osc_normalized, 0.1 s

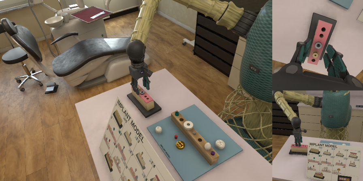R 742 -199 115, 0 0 -100, 99 14 0, 51. Base. Camera 982 545 794, -20 -72 -66, -92 37 -12

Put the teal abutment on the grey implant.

[0.000, 0.000, 0.000, 0.000, 0.000, 0.000, 0.08, 0.000, 0.000, 0.000]
